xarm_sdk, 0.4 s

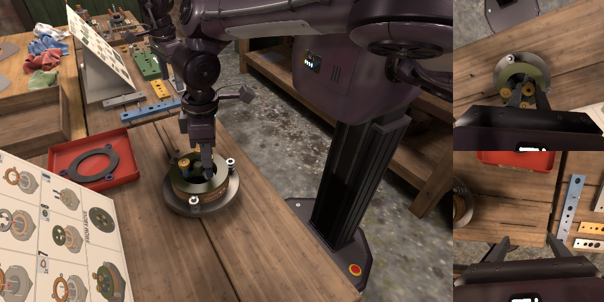R 408 -307 172, 0 1 -100, 18 -98 -1, 80. L 436 10 138, 0 0 -100, 41 91 0, 25. Base. Camera 574 424 537, -30 -68 -66, -90 44 -5
right.set_servo_cartesian([408.3, -307.4, 172.1, -179.7, 0.0, 10.3])
right.set_gripper_position(619)
left.set_servo_cartesian([435.9, 10.3, 137.5, 179.8, -0.2, 155.6])
left.set_gripper_position(196)
base.move(0.0, 0.0, 0.0)

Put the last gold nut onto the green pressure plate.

left.set_servo_cartesian([435.8, 10.4, 128.6, 179.8, -0.1, 155.6])
left.set_gripper_position(3)
